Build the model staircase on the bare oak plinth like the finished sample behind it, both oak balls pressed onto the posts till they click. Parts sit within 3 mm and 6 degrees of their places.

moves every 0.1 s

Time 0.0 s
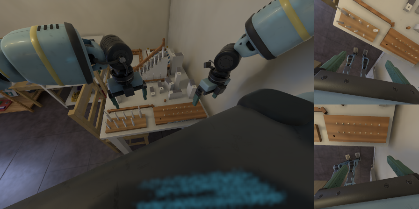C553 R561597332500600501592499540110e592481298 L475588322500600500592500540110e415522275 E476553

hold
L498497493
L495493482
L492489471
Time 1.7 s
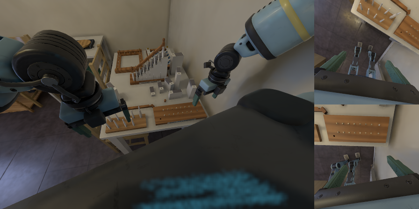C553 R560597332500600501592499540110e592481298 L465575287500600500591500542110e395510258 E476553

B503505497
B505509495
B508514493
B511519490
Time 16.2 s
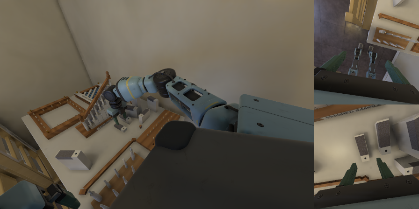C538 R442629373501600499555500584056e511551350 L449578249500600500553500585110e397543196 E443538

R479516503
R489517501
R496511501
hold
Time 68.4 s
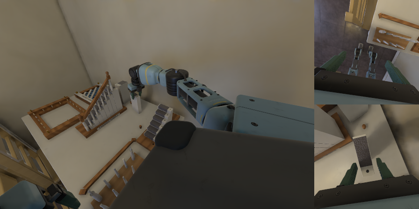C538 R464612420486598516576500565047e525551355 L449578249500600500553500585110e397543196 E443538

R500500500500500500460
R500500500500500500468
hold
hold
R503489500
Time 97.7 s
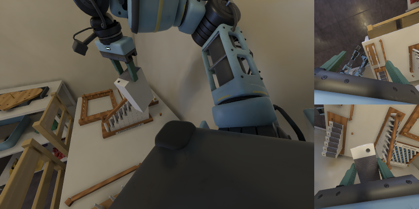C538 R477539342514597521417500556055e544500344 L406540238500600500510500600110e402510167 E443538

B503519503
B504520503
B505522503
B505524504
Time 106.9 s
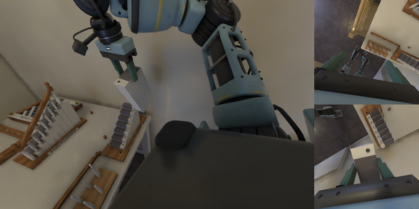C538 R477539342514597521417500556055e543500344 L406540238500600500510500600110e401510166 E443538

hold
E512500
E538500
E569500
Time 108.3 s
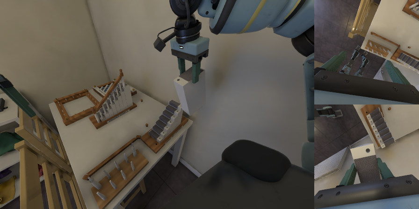C538 R532539340522597513452500588055e592500312 L422540281500600500554500584110e384510219 E471538

R503493510500494499500
R506487522500488499500
R509483533501480499500
R511480540501473499500
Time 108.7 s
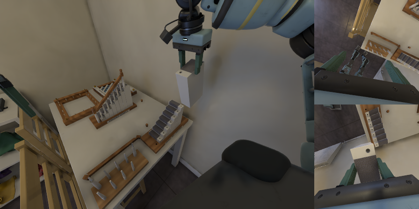C538 R535534351519597518433499574055e593501312 L422540281500600500554500584110e384510219 E471538

R512479542500469499500
R511479541500467499500
R510479540500467500500e498502502
R509480538500466500500e496500502
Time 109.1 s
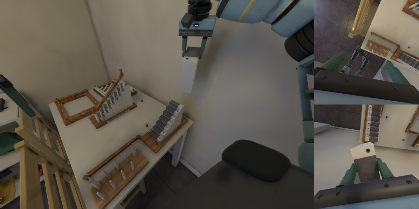C538 R540526370508597524406499533055e593503314 L422540281500600500554500584110e384510219 E471538

R509483538500466499500e492502504
R509486538501466499500e489502506
R508495539501466500500e488504507
R508503538500465501500e486507508
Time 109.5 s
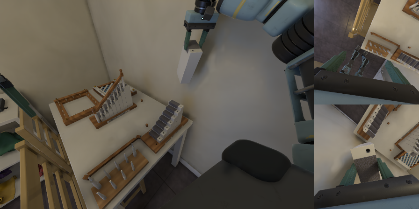C538 R545523386494597525402499482055e588505317 L422541281500600500554500584110e384510219 E471538

R507519533500465500500e490514511
R504532526501466500500e498520511
R501543516501468500500e509524509
R499550506500472500500e516526506
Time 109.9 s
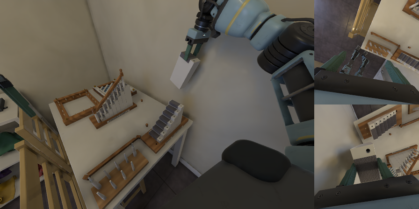C538 R547536396484597520419499441055e587513321 L422540281500600500554500584110e384510219 E471538

R498552500500483500500e520524502
R498554497500494500500e521524500
R497552496e520523499
R498552496500499501500e516523500
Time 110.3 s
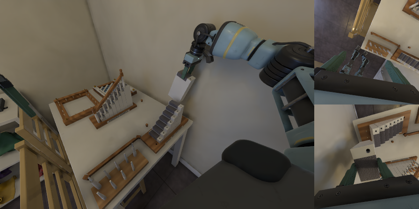C538 R546564396482597518429500429055e595524322 L422540281500600500554500584110e384510219 E471538

R498551496e512520500
R498550496e510519500
R498543497e506515500
R498535498e503511501
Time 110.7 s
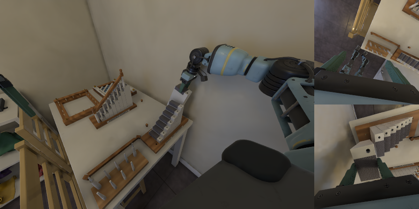C538 R545585395481597518430499429055e599532322 L422540281500600500554500584110e384510219 E471538

R498528497e502509500
R499521497e502507500
R499508499
hold
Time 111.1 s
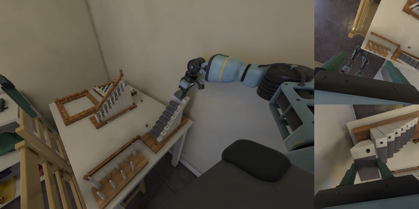C538 R544594394482597517430499429055e600536323 L421541282500600500554500584110e383510220 E471538

hold
hold
R500497500500500501500
hold
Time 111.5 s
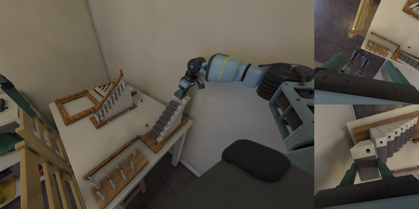C538 R544594394481597517430499429055e599536323 L422541281500600500554500584110e383510220 E471538

R500498500500500500500
R500498499498500498500
R499498499495501495500
R498497499494501494500
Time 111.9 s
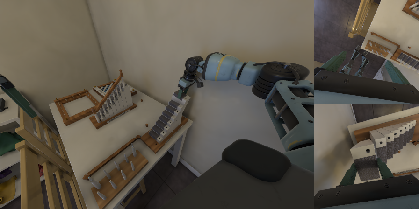C538 R544594394487598511429498430055e596535324 L422541281500600500554500584110e383510220 E471538

R498497499494500493500
R498498499494500493500
R498498499494500493500
R499497500495500494500
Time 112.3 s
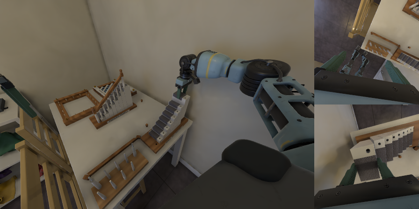C538 R543594394496600502429499430055e587534328 L422541281500600500554500584110e383510220 E471538

R500497500497500496500
hold
hold
hold
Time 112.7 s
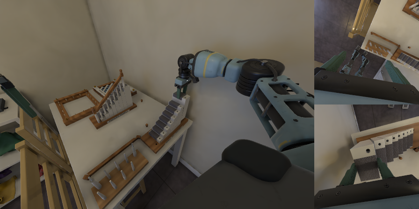C538 R543594394500600499429499430055e583534329 L422541281500600500554500584110e383510220 E471538

hold
hold
R499497499499500500500
hold
hold
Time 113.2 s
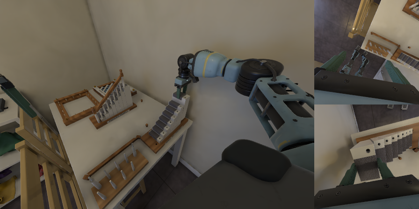C538 R543593394500600498429499430055e583534329 L422541281500600500554500584110e383510220 E471538

hold
R499500498
R499503497
R500504498
R500503499
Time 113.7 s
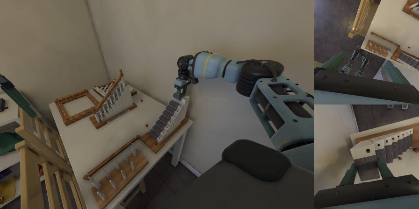C538 R543595393500600498429499430055e584535329 L422541281500600500554500584110e383510220 E471538

R499502499
R500501499
R500501500
R500501500
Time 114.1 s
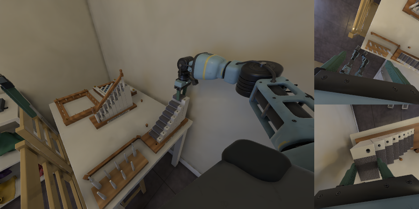C538 R543597393500600498429499430055e584536329 L422541281500600500554500584110e383510220 E471538

R498502499500500499500
R498503499
R498504499501500499500
R499503499500500499500
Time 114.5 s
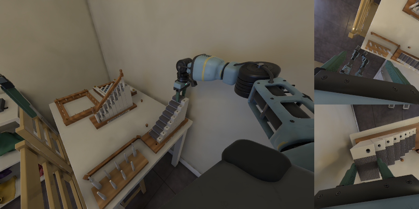C538 R542599393501600499429500430055e583536329 L422541281500600500554500584110e383510220 E471538

hold
R499499500500500500500
hold
hold
R500501499500500500511
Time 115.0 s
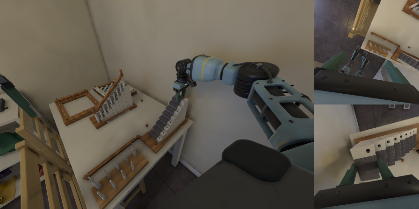C538 R542600393502600499429500430055e582537329 L422541282500600500554500584110e383510220 E471538

hold
R500501500
hold
R499493499
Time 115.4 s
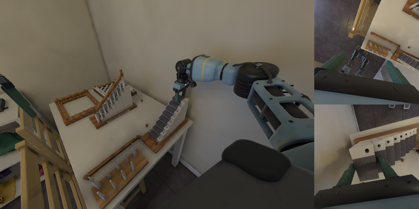C538 R542600393502600499429500430066e582537330 L422541282500600500554500584110e383510220 E471538

R498480498500501499500
R490474490500502499500
R477479478499504499500e499485498
R469489469498506498500e496488499
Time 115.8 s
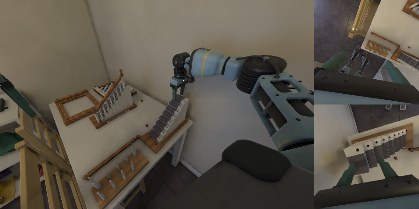C538 R537591388502600498427500432066e582532329 L422541281500600500554500584110e383510220 E471538

R465497466498506498500e493491500
R464501465498507498460
R465504464497507498500
R464505464496508498500
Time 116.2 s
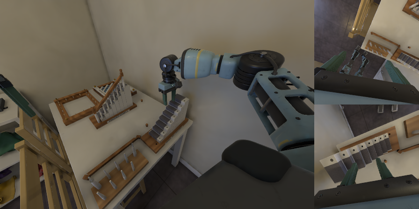C538 R519591371506600493419501441045e578528329 L422540281500600500554500584110e384510220 E471538

R464506464496508498500
R464506464497508498500
R464506464497509498500
R463506464496509498500e473497501
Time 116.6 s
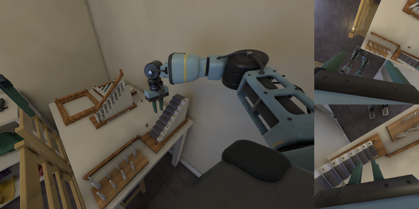C538 R503593355508599487412501452026e569528330 L422540281500600500554500584110e384510220 E471538

R463506465496508498500
R463506465497508499500
R464507464497508499500
R465508465496507499500
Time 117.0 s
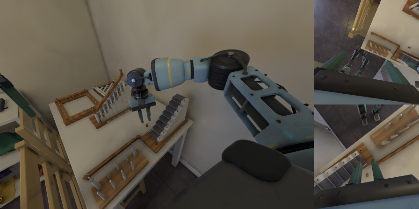C538 R487596339508598481407501463026e556528330 L422541281500600500554500584110e384510220 E471538

R465509466497507499500
R468511468497506499500
R473513472498505500500e475504496
R480514479499504500500
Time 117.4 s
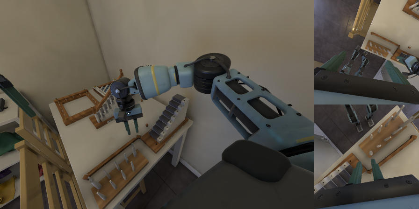C538 R473601326508597477404501471026e544530329 L422540281500600500554500584110e384510220 E471538

R488515486499502500500
R494513492
hold
R500501500
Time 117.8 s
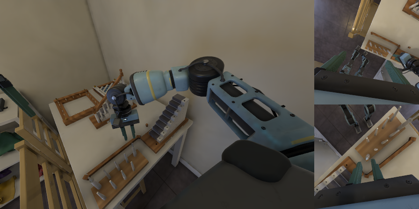C538 R471605323507597476404501472026e540533328 L422540281500600500554500584110e384510219 E471538

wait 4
R501501500
hold
hold
hold
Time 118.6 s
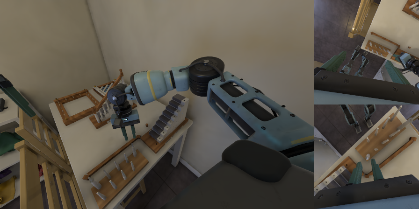C538 R471606324507597476404500472026e541533328 L422540281500600500554500584110e384510220 E471538

R501511498499501501500
R501522496498502502500
R501528496
R501526498
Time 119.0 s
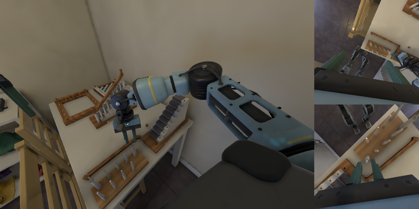C538 R471614322505596474403498474026e541538329 L422540281500600500554500584110e384510219 E471538

R500522498
R500515499
R500508500
hold
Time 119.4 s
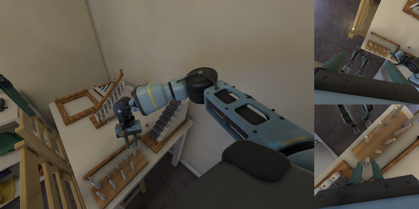C538 R472621322505596474403498474026e540541329 L422540281500600500554500584110e384510220 E471538

hold
R500500499500500500474
hold
hold
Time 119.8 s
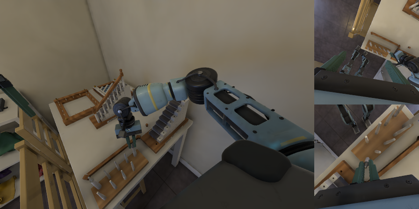C538 R472621322505596474403498474014e540542329 L422540281500600500554500584110e384510220 E471538

hold
hold
hold
R500490501
R502480502
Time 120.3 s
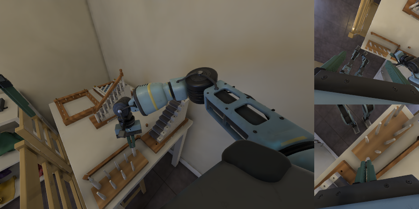C538 R472619322506596474403499474005e541541329 L422540281500600500554500584110e384510219 E471538

R511474506
R521474512
R532479518
R539488521500500499500e534490504
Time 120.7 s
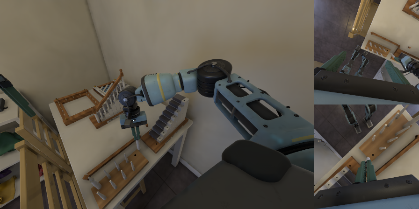C538 R480609327505597474403498474005e551535331 L422540281500600500554500584110e384510220 E471538

R541495522e536492502
R539499521
R533504519500500499500
R526510514
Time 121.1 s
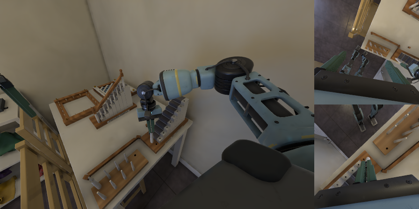C538 R497609336506596474403499474005e565534332 L422541281500600500554500584110e383510220 E471538

R515513509
R507514504
R502509501
hold
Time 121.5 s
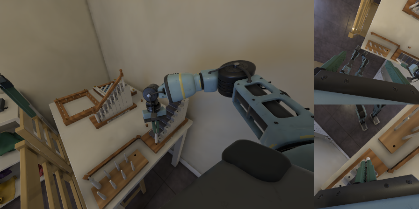C538 R501614338507596474403500474005e568536332 L422541281500600500554500584110e383510220 E471538

hold
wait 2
R500504501
R500507501
R500507501
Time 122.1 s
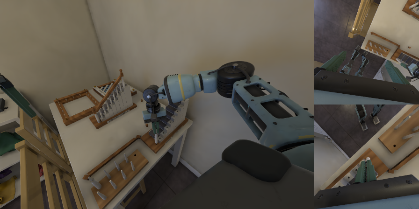C538 R501615338507596474403500474005e567537332 L422541281500600500554500584110e383510220 E471538

R500504501
R500504500
R500504499
R500505499
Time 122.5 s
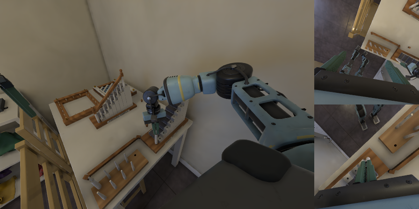C538 R501617339507596475403500474005e567538332 L422541281500600500554500584110e383510220 E471538

R500505500
R500505501
R500504500
R499504500
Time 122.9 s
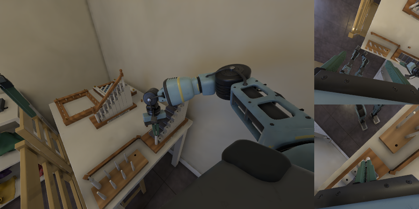C538 R501619338507596474403500474005e567539332 L422541281500600500554500584110e383510220 E471538

R500503500
R500502500
hold
hold
hold
